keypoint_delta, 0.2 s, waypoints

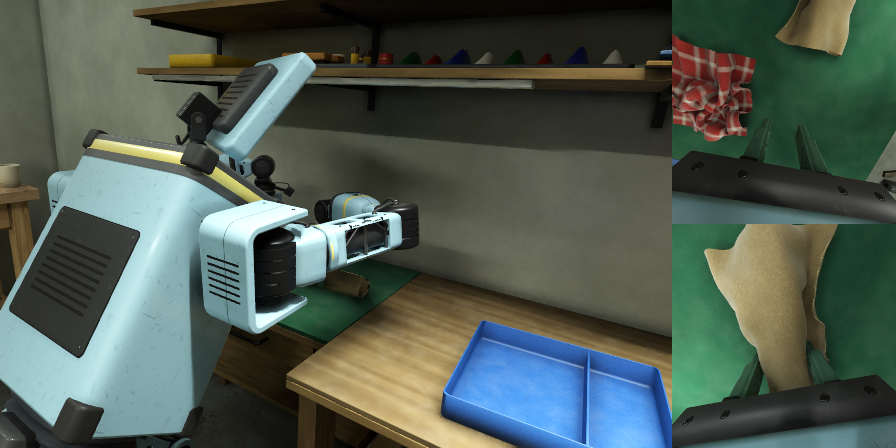R 0 496 1173, 0 100 0, 50 0 87, 53. L -200 403 1328, 7 100 -5, -51 0 -86, 34. Base. Camera 513, 1 27 96, 100 -5 0

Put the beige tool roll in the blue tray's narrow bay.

R500499500504500507495500491 L500500500 B500500500
